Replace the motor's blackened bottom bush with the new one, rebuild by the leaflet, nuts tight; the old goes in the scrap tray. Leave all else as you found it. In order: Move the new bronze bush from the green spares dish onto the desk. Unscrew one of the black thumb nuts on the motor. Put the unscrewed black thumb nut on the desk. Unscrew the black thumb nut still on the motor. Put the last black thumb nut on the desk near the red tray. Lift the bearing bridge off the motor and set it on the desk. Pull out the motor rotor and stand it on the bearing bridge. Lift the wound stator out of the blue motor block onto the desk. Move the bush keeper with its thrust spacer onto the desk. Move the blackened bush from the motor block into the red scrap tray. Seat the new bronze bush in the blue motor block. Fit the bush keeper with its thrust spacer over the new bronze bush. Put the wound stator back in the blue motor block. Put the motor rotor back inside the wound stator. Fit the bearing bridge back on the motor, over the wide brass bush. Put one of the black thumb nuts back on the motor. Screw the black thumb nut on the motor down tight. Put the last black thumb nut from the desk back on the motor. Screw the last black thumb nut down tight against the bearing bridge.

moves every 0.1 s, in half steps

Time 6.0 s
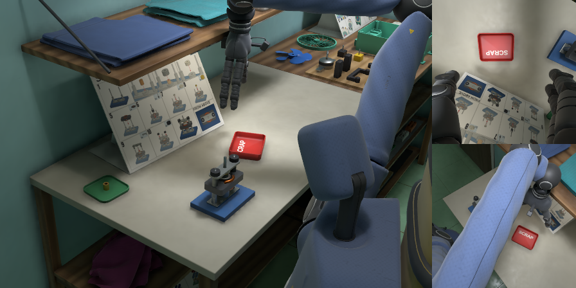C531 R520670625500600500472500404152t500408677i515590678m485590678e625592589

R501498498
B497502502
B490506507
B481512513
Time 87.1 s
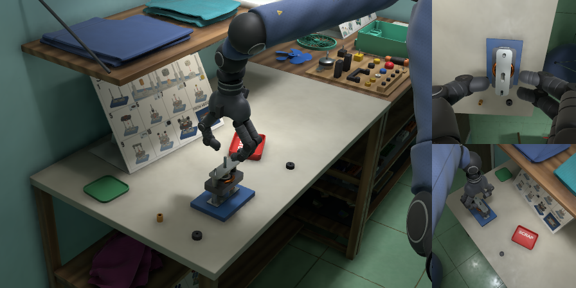C531 R512685560501600501581500441045t500466658i515533660m485533660e619571571

hold
hold
hold
R501512498499500502500
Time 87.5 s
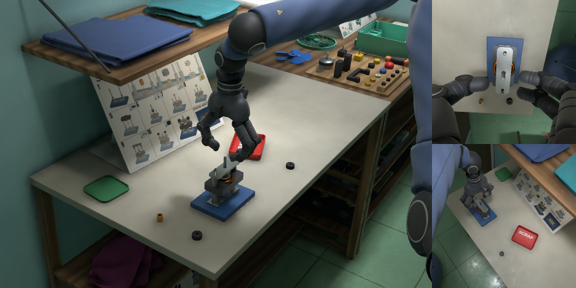C531 R511685560500600501581500441045t500466658i515533660m485533660e619571572

R501528498
R501542498
R501548498
R502544497
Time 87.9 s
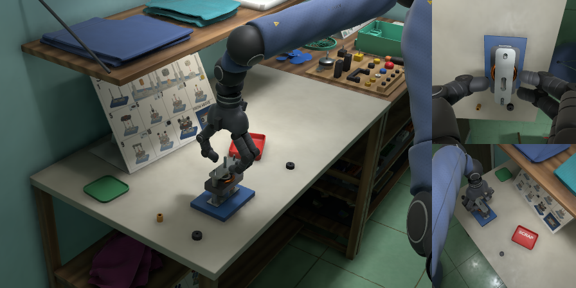C531 R511695560500600500581500441045t500466658i515533660m485533660e617576576

R501532498
R501514498
hold
hold
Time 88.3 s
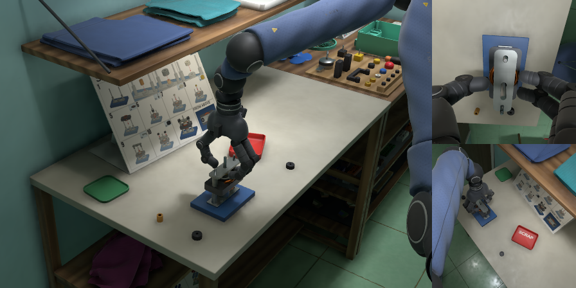C531 R511698560500600500581500441045t500466658i515533660m485533660e616578578

Rt500502500i500496500m500496500
Rt500510500i500489500m500489500
Rt500506500
Rt500504500i500495500m500495500
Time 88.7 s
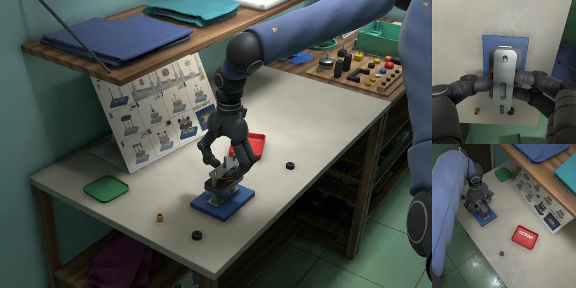C531 R511698560500600500581500441030t500472659i515524660m485524661e616578578

Rt500497500
Rt500501499i500498499m500498499
Rt500505497i500495497m500495497
Rt500508496i500493496m500493496
Rt500507497i500494497
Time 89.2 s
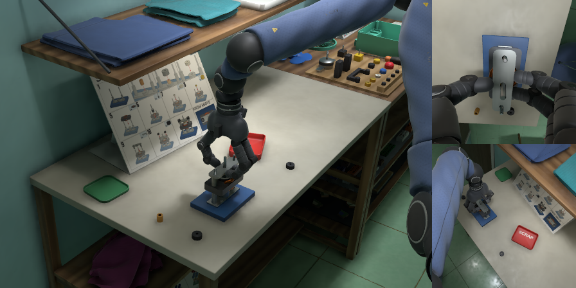C531 R511698560500600500581500441027t500473657i515522659m485523659e616578578

Rt500508498i500492498m500492498
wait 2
Rt500508497m500492497
R501494498
R501480498
R501464498
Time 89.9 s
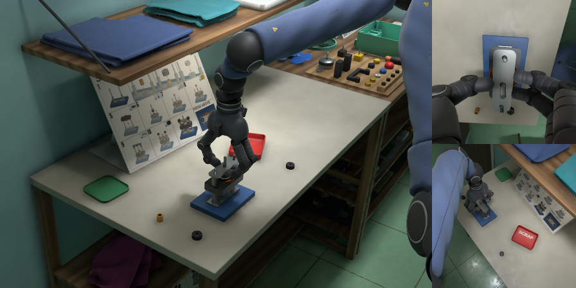C531 R511697560500600500581500441027t500473658i515522660m485522660e617578577

R501454498
R501450498
R503448500498500499500
R502448497
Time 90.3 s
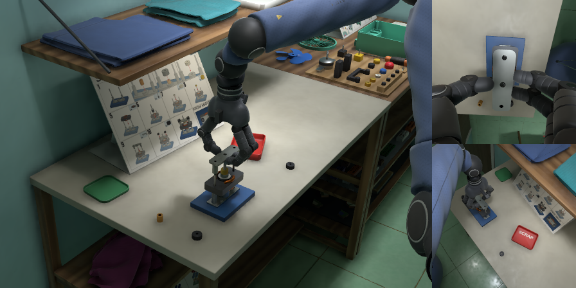C531 R511687560500600500581500441027t500473658i515522660m485522660e619573574

R504454482
R507462462
R512488436
R514516417e490502503
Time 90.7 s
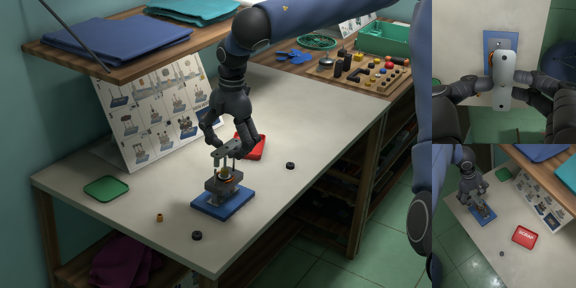C531 R512680552500600500581500441027t500473658i515522660m485522660e620570570

R515542413
R514558414
R513574424
R512582436
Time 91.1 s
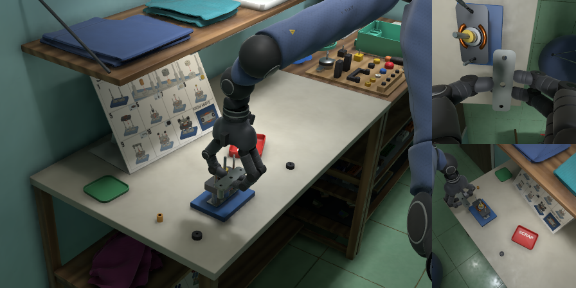C531 R515693535500600501581500441027t500473658i515522660m485522660e614572573

R509588449
R507586465
R505572481
R505556491
